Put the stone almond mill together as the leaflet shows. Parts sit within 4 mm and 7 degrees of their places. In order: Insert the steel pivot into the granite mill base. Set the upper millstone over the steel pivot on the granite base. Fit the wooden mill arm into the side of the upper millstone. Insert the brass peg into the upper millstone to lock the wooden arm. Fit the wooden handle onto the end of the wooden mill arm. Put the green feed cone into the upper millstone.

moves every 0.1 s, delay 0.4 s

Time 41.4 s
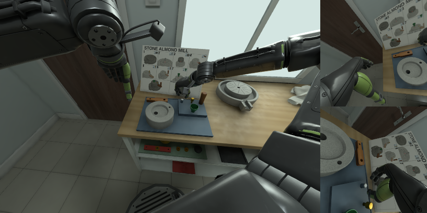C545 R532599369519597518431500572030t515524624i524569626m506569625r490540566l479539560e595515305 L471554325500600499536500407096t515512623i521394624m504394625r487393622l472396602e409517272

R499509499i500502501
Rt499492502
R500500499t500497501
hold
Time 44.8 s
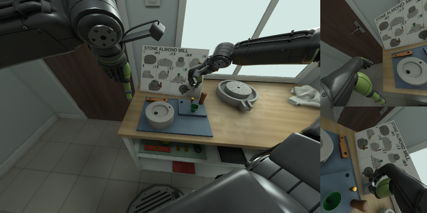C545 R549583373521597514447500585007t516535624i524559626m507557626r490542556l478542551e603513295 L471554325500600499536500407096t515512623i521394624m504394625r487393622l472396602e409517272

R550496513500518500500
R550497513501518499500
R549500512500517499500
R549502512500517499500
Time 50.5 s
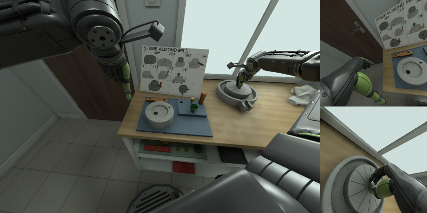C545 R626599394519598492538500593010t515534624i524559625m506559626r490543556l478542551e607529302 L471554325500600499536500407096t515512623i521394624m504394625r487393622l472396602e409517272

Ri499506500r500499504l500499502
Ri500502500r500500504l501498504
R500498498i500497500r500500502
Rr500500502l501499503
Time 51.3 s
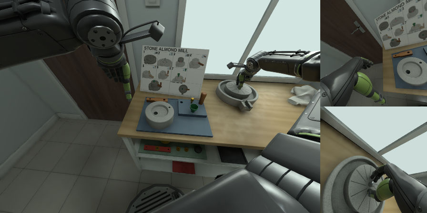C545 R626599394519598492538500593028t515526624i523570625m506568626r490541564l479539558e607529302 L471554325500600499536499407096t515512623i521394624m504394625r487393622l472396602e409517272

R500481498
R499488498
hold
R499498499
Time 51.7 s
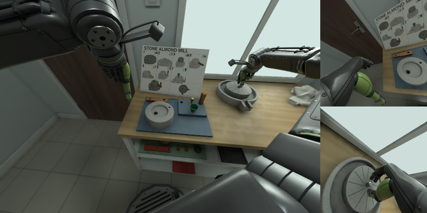C545 R626594394519598492538500593027t515526624i523567626m506568626r490541566l479539560e606527301 L471554325500600499536499407096t515512623i521394624m504394625r487393622l472396602e409517272

hold
hold
Lt517491502i501493497m500497500
Lt548461497i502480490m500484497r499492498l499498499
Lt559431479i504471482m500471491r498479491l496494496
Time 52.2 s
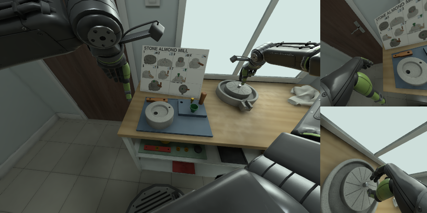C545 R626591394519598492537500593027t515526624i523567625m506568626r490540566l479539560e606526300 L471554325500600499536500407096t515512623i521394624m504394625r487393622l472396602e409517272

Lt538412459i505469476m500462482r496474486l492488490
Lt499420455m500470481r496473481l491486487
Lt482449469r497483486l492487486
Lt481477486m501494493r499489490l495491490
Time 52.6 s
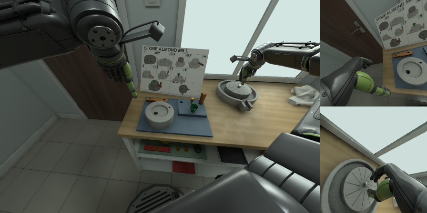C545 R626590394519598492538500593027t515526624i523567625m506568626r490540566l479539560e606526300 L471554325500600499536500407093t549492624i522383619m504384624r487388621l471395602e409517272

Lt489493497i500497496
Rt501501500i500501500 Lt494497499
Rt515506500i502513501m500505501r500500502 Lt497498500m500499499r500499498
Rt539524492i503536497m501528504r499500517l500499504 Lr499498498
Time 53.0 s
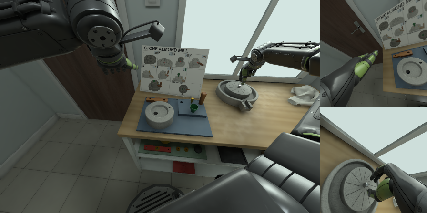C545 R626590394519598492538500593027t515526624i523567625m506568626r490540566l479539560e606526300 L471554325500600499536500407032t564401576i526360601m504348604r483358601l462381591e409517272

Rt549543477i503556487m500559496r496527548l497508529
Rt536556462i502559474m499572480r493578546l487543544
Rt503558455i500538478m498551478r493598516l479574527
Rt493537470i499516487r496578485l482570501 Lr500501501
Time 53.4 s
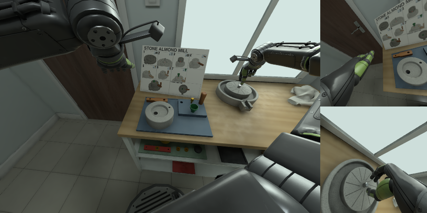C545 R626591394519598492538500593029t523529625i524574626m506570626r490540567l479539560e606526300 L471554325500600499536500407028t556397575i526360601m505347602r483355598l461379588e409517272

Rt488520483i500507492m499510491l494545481
Rt495506495i500505495m499507493r500511489l500514490 Lr500502502
R498497498t495502500l501507493
R493488496498502502500m500502497r500500499l501504496 L500496499498498498500
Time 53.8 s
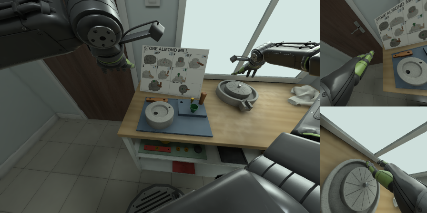C545 R626591394519598492538500593034t566593583i527638603m505645610r483624614l462593604e606526300 L471554325500600499536500407028t556396575i526360601m505347602r482353596l461379588e409517272

R486478492495504504500r500499500 L500494500495496496500
R477474488493506507500r500503496 L500493502493494493500
R471475485491508509500 L500494503491492491500e506497501
R468477483489509511500r499505494 L500495503490491490500e506493499
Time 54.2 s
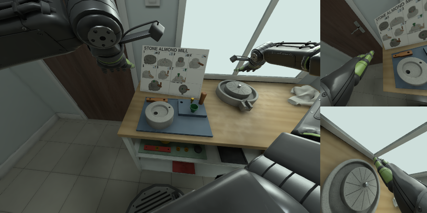C545 R625590394519598491538501593030t556604574i527644597m504653603r483642601l460621588e606526300 L471554325500600499536499407028t556396575i526360601m505347602r482356598l461379588e409517272

R466478482489509512500 L500495503489491489500e505497501
R465480482489509512500 L500496503490491488500
R465482482489509513500 L500498502490490488500
R465483481490509513500r500499500 L500497502491490488500
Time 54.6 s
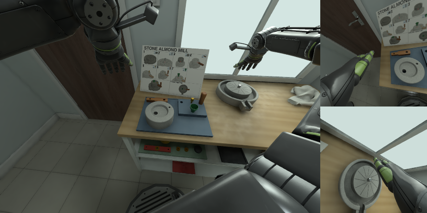C545 R615580388506597479546516587030t555604575i526644597m504653602r483641602l460623585e604521300 L472552326512599488545484412028t556396575i526360601m505347602r482356598l461379588e410516273

R466484481491509513500r500503496 L500498502492491488500
R466485481491510514500 L500499502492491487500
R466486481491510515500 L500500502492490487500
R466487480492509515500 L499500502492490486500
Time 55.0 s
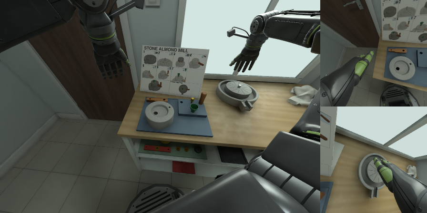C545 R599572380485592464552539576030t555604575i526644597m504653602r482642601l460623585e599516302 L473550327532592476552462424028t556396575i526360601m505347602r482356598l461379588e411517273

R466488480493509515500e504497494 L499501502493491486500
R466489480493509515500 L500501501494491486500
R466489480494509515500r500499500 L500501501494490486500
R466491480494509515500r500503496 L500502501495490485500
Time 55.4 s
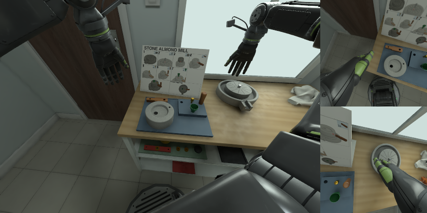C545 R583565372461581456552559562030t555604575i526644597m504653602r483642601l460623585e598514301 L474550329552580471553443437028t556396575i526360601m505347602r482356598l461379588e410521275

R466492481495509515500 L501503501496491485500
R466493481496510516500 L500505501496491486500
R466493480496510516500 L500505500496490485500
R466495479496509516500 L501505500497490485500
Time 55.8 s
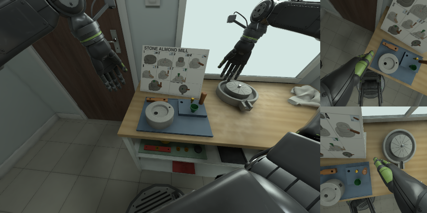C545 R568560363438565456545575548030t555604575i526644597m504653602r483640603l460623585e601514297 L475550330572564473547426451028t556396575i526360601m505347602r482356598l461379588e406528275

R466497479497509516500 L501506500497491485500
R466498480498509516500 L501508500498491485500
R465500480499509516500 L501510500499490484500
R465503480499509516500e517533489 L501512501499491484500
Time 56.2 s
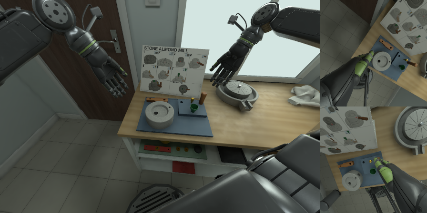C545 R552557355419545462532587537030t555604575i526644597m504653602r483642601l460623585e608518292 L476552331588544482535414462028t556396575i526360601m505347602r482356598l461379588e399536273

R467506480499509515500 L501513501499491485500
R472508483500508513500e512541494 L501514500500492488500
R475509485500506511500e508527494 L501514499501493490500
R478512487500505509500e504507493 L501516499501495491500
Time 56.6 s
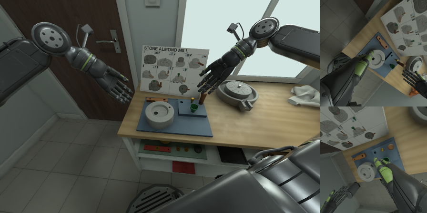C545 R536556347406523474514594531030t555604575i526644597m504653602r483642601l460623585e617529287 L477555332597522494519407468028t556396575i526360601m505347602r482356598l461379588e392546270

R482518489501504507500 L500519499500496493500
R488520492501503505500 L500519499500497495500
R494518496500502503500 L500516499500498497500
R497512498 L500511499
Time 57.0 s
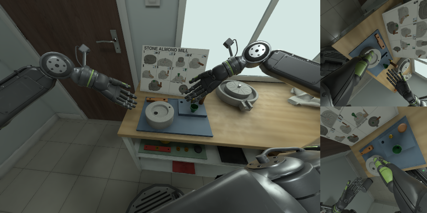C545 R524560340401504484499596529030t555604575i526644597m504653602r483642601l460623585e622544284 L478561333600504506505405470028t556396575i526360601m505347602r482356598l461379588e387557265

R499505499r500499500
Rr499503496
L499499499
hold
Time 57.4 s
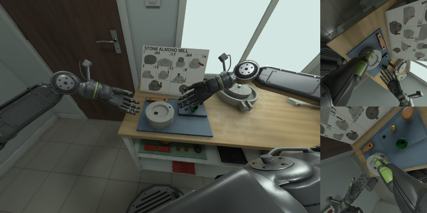C545 R520568338401497488493595530030t555604575i526644597m504653602r483642601l460623585e623542281 L479568334600497509500405470028t556396575i526360601m505347602r482356598l461379588e386564262

hold
Rr500503496
L499498499
hold
R499500499
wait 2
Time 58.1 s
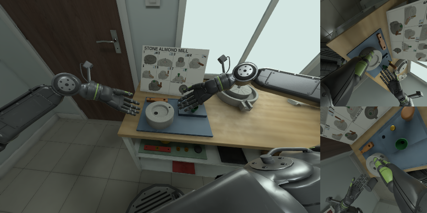C545 R520569338401497488494595529030t555604575i526644597m504653602r482642601l460623585e623542281 L479569334600497509500405470028t556396575i526360601m505347602r482356598l461379588e386565262

hold
hold
hold
R498504500 L502504500
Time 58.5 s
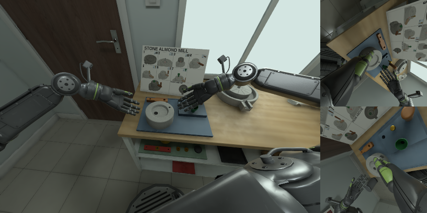C545 R520569338401497488494595529030t555604575i526644597m504653602r483642601l460623585e623543282 L479569334600497509500405470028t556396575i526360601m505347602r482356598l461379588e386565262

R497510500 L505509501
R497514500 L505512501
R498514499 L503512500501500499500
R499514498 L500513499
R499514499501500500500 L499513499
R499515499 L500513499
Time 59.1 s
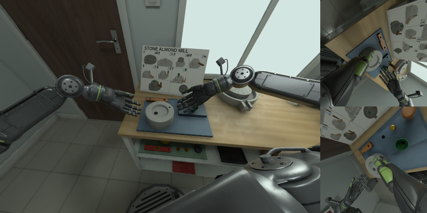C545 R519572339401497488494595530030t555604575i526644597m504653602r483642601l460623585e623544282 L480572334600497509500405470028t556396575i526360601m505347602r482356598l461379588e386566262

R499515499 L501514499
R497514499 L502514499
R494511499 L504512499
R490505498500501500500 L509506500
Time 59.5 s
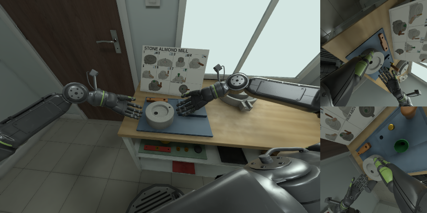C545 R519579338401497488493595530030t555604575i526644597m504653602r483642601l460623585e622546283 L480578335599496510499405469028t556396575i526360601m505347602r482356598l461379588e387569262

R487499497 L513499500
R485496496 L514495499
R484494496 L516494499
R481494495m500496505r500503496 L519493498i501498497
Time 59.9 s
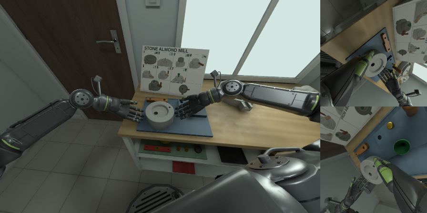C545 R517585338401497488493595530030t555604575i526644597m504653602r483642601l460623585e622549285 L482583335599496509499405469028t556396575i526360601m505347602r482356598l461379588e387573262

R479494495i500501499m500494508 L521493498m500504505
R478493494m500492511r500500499 L523493497m500508510r501501502
R477493494i500498502m500490514r500496503 L524493497i500504504m499510513r501503504
R480494494i500496505r500496504 L522494496i499505505m499512517r501504505
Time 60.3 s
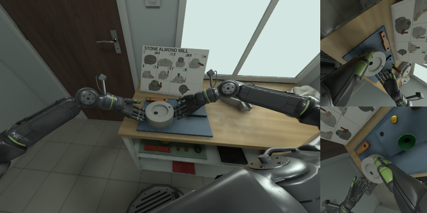C545 R513584338401500490497595531034t555604575i527645595m505659594r483645598l460623585e621555287 L487583335599500511503405469033t556396575i527356596m505341594r482355597l461379588e389571265

Rm500485520r500495505 L519494495i499506506m499514519r501505507
Ri500494507m500487518r500495505 Li499507507m499517522r501506508
Ri501494507m500485519r500494505 Li499508508m499516520
Ri501493508m500483520 Lm498517521r501508510
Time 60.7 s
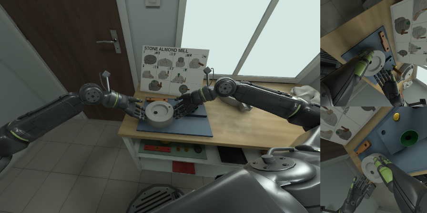C545 R509583337401506491503595531038t555604575i527649589m504663588r482649592l460623585e619561290 L490582336599505513509405470037t556396575i528351590m505337588r482350591l461379588e391567268

Ri501493508m500482521r500495503 Li499509510m498522526r502509510
Ri500492508r501497502 Li498512512m499524527r502510511
Ri500493507r501496504 Li499509511m499526528r503510511
R484493494m499480523 L517492495i499509511m500527528r503512513
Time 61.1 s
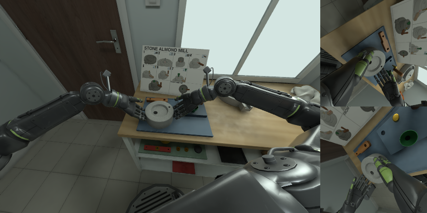C545 R509583337401507492504595531037t555604575i527648591m504662590r482649593l460623585e619562291 L490582336599507513510405470037t556396575i528351589m505337588r481350591l461379588e391566268

R484489494i500492508m499478525r501495506 L518487495i499509511m500526527r504512512
R484484494i500491510m499476526r502495507 L518482495i499509511m500527527r504512512
R484479493i500490511m500474528r502494508 L518477495i499510511m500529528r505510510l500498497
R484476493i500488513m501472530r503493509 L517474495i499510511m501530529r506508509
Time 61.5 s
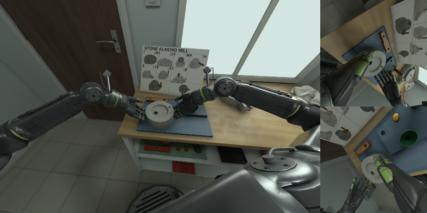C545 R509583337401507492505595531037t555604575i527648589m505663589r481648591l460623585e619562291 L490582336599507513511405471035t556396575i527354591m504339591r480352593l461379588e392566268

R484480493i499489514m502471531r504492510 Li499510511m502531529r506508510
Ri499487515m502470531r504492510 L517485495i499510512m503533530r507509510
Rm502469531r505492511 Lm503534530r507511512l499498497
Ri499487515m503469531r505492511 Li499511512m503535531r508512512
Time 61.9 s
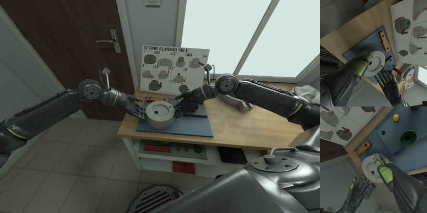C546 R509580336401507492505595530037t555604575i528649588m502663588r480649590l460623585e619561290 L490579335599507513510405472034t556396575i527354593m502340592r479354595l461379588e391565267

Ri498487515m503469531
Ri498486516m503469531r505491511 Lm502535530r508511511
Rm503469530r505489512 Li498510510
Rr506490512 Li498510510
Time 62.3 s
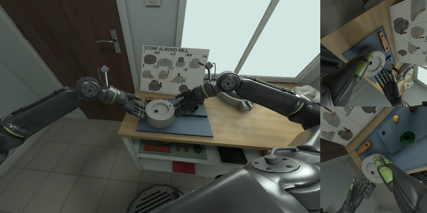C546 R510579336401508492505595530036t555604575i528648590m503662590r480648593l460623585e619561290 L490578335599507513511405472033t556396575i527355595m504341594r480355597l461379588e391564268

Ri497486515r506490511 Lr508511510
Ri497485516r506488512 Li497510510r508510510
Ri496485516m503470528r506487513
Ri496483517m503470528r506489511
Ri496482517m503469528 Li496510510
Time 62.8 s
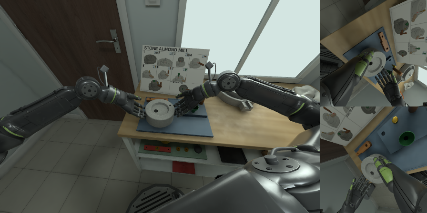C546 R510579337401508492506595530035t555604575i528647592m504660592r481647595l460623585e619561290 L489578335599508513512405472032t556396575i528356596m505342596r482356598l461379588e391563268

Ri495482517
Ri495482517r506489510 Li496511511r508510509
Ri495482517m504469527 Li496511511m500534528
R480493493i495482517 L521491495i495511511
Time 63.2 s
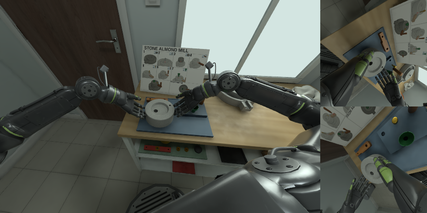C546 R510579337401509492506595530034t555604575i528645594m504659594r482645597l460623585e619561290 L489578335599508513512405472032t556396575i528356596m505342596r482355598l461379588e391563268

R480497493i495482516r506491509 L521496495
R480501493m504470526r506491509 L522499495
R481502493i494483515 L522500495r509509509
R483500493i494483515r506492508 L519498495
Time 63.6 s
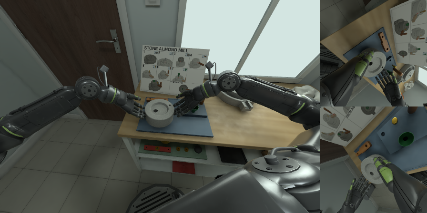C546 R510579337401509493506595530032t555604575i528644596m504658596r482644599l460623585e619561290 L489578335599509514512405472032t556396575i528356596m505342596r482356598l461379588e391563268

R487497494m504470526 L515494494i495512512e504520499
R490498496m503469525r506494505 L511495495e502517498
R493498497i493485512m503469524r505495505 L508496495m500530525e501519496
R496498497i493486511m503471522r504496504 L506496495m501530524e501522495
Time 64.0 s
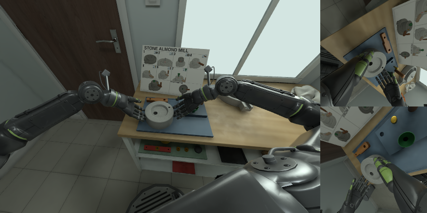C546 R510583337401509493506595531031t555604575i528642598m504657597r482642600l460623585e619561290 L489582335599509514512405472032t556396575i527356596m504342596r482356598l461379588e391566267

R498498497i493489508m503472520r502501499 L504496496i496506505m502529523
R499498498i494492506m503476518r501503497 L501497496i496504503r504505504
R501498498i496495503r497505495 L499497496i497502501m503526519r503503502
R503498499i497499500r495506494 L497497497i499501500r499500500
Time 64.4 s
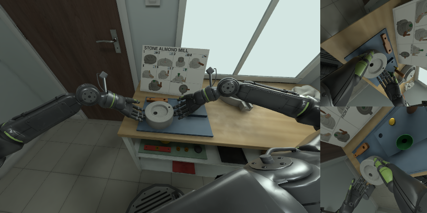C545 R513584337401506492503595531024t555604575i527635605m505650605r486637605l460623585e621557288 L486583335599506513509405471027t556396575i526361602m503347602r487360603l461379588e389566266

R504499500500498506500i499501499m503485511r495505495 L495498498i503494494m503523516r495495496
R503499501i503508494m502489508r497503496 L496498498i504492493m502519513r492491492
Ri505509493m501491506 Lr494492492
Ri505509492m501496502r500501499 Li502496496m501509506
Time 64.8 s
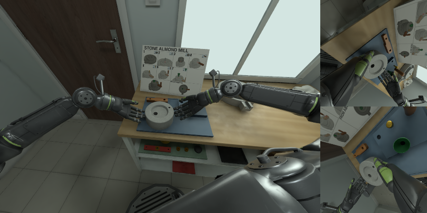C545 R516585338401502490499595530018t555603575i522629610m505644611r487640603l460623585e622550285 L484584335599502511506405470022t556396575i522366606m503353608r491365607l461379588e388570263

Ri503509492m501497502 Lm501507504
Rm501500500 Lm501505503
Ri501503496m500501499 Lm501502501
Ri501502497m499503498 Lm501500500
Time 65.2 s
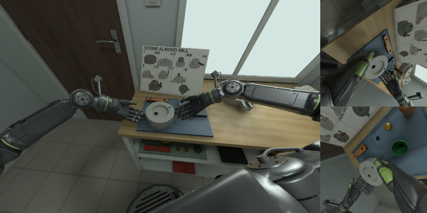C545 R519585338401499489496595530019t555603575i524636604m506638616r482644598l460623585e622548284 L481584335599499510502405469020t556396575i526358599m505364617r483356599l461379588e387572262

Rm499501499 Lm500499500
Ri500502497m499504496 Lm500498499
Rm499503497 Lm500497498
Rm498503497 Lm499496496
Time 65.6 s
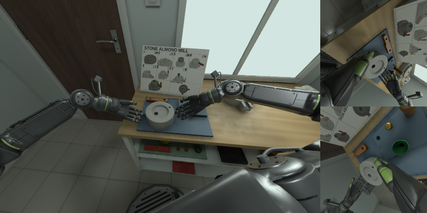C545 R518585339401498489495595530024t555604575i526643598m506641614r482645597l460623585e622548285 L481584335599498510502405469022t556396575i527357597m505362616r483355598l460379588e387572262

Rm499500500 Lm499495495
Rm499501499 Lm499495495
Rm499502498 Lm499492492
Rm499503498
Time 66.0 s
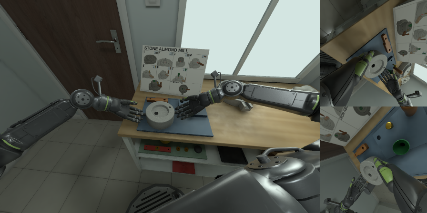C545 R518585338401497489494595530025t555604575i526642600m505646609r482645597l460623585e622548285 L482584335599497510501405469024t556396575i527357597m506358613r483355598l460379587e387572262

Rm500506494 Lm500495495
Lm500498498
R498499498 L502499499
R495499497 L507500498
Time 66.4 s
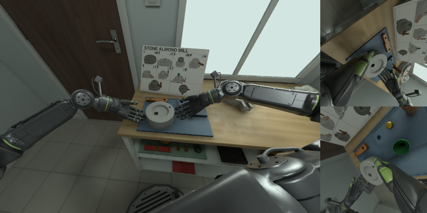C545 R518585338401497489494595530026t555604575i526641600m504648608r482645597l460623585e622549285 L482584335599497510500405469028t556396575i527357597m505350605r483355598l460379587e387573262

R492498497 L512499498
R488496497 L514496499
R486494496 L515495499
R484494496i500501498 L517495499
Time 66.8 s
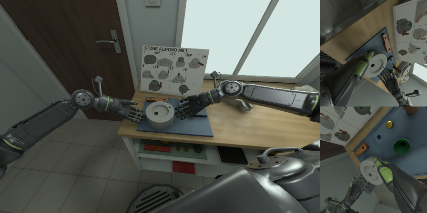C545 R517585338401497488493595530029t555604575i526641600m504653602r482645597l460623585e622549285 L483584335599496510499405469029t556396575i527357597m504347602r483355598l460378587e388573262

R481494496i500501498m501497504 L519495499m501504505
R479494495m501493510r500499500 L522494499m501507509r500502502
R477494494i500496504m501491512r500498502 L524494498m501509513
R476494494i500495505m501488516 L525494498i500504505m502512517r500504505
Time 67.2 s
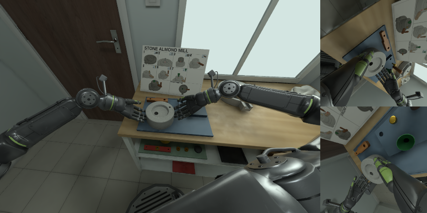C545 R514584338401499489496595530032t555604575i527643597m504658595r482645597l460623585e621553287 L487583335599499511502405469033t556396575i527355595m504341594r483354596l460378587e389572265

R477494494i500495505m502488515r501494507 L524494497m502517521
Ri500494506m502487517r501493509 Li501507510m502514519r501507510
R481494495i500493507m502482522r501492510 Li501509512m503521525r501509512
Ri500492508m502482523r501491511 Li501510513m503523528l500499499
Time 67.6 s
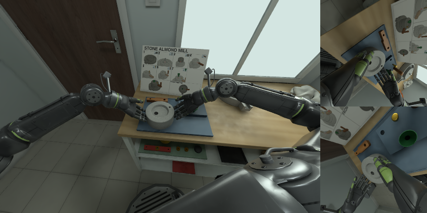C545 R510583337401505491502595531037t555604575i527648591m504663589r482649591l460623585e620560290 L491582335599505513509405471038t556396575i527350588m503336587r482349589l460378587e391568268

Rm502480524r501490512 Li501511514r501511514l500500499
Ri501491510m502479526r501489513 Li501511514m503525529r502511514
Ri500488513m502475528r502488514 Li500513515m503526529r502512514l500499499
Ri500490512m502473529r502487515 Li500513516m504527530r502512514
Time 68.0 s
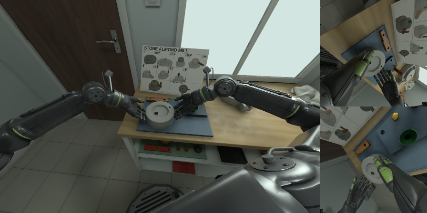C545 R509583337401508492505595531038t555604575i527649589m504663588r482650590l460623585e619562291 L492582335599508514512405471038t556396575i527349587m503336586r481348588l460378587e392566269

Ri500490512m503472530r502487515 Li500514515m504528530r502513515
Ri500490512m503471529r502487515 Li500514516m504529530r502514515l500499499
Ri500490512m503472529r502488514 Li500516517m504529529r502515516l500499498
R481489493m503470529r502487514 L522488495i500516516m504530529r502516516
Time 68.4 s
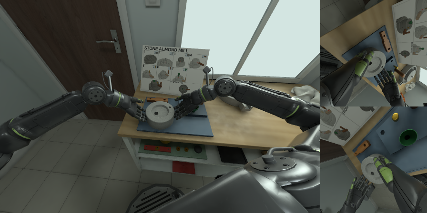C545 R509583337401509492506595531036t555604575i527648590m504662589r482649591l460623585e619563291 L491583335599509514513405472036t556396575i527352590m503338590r482351591l460377585e392565269

R480483493i499490512m503469530r502486515 L523482495m504531529r502516516
R480478493i499488513m503468530r502485515 L523476494i499515515m503529527r502516516l499499499e507511504
R479474492m503466531 L523473493i499516515m503530528
R479478492i499487514m503465532r503485515 L523477493i498516515m503531528r502516515
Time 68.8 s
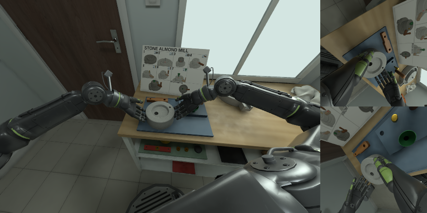C545 R510584337401510492507595530035t555604575i528646592m504661592r482648594l460623585e619562291 L491583336598510514514405472034t556396575i527354594m504340593r482353594l460376585e392565269

Rr503485515 Lr502515514l500499498
Ri499487514 Li498516514m503531527r502515514
R478488493i499487514 Lm503531527r502516514
Ri500488513m504466530r504485514 Ll500499499
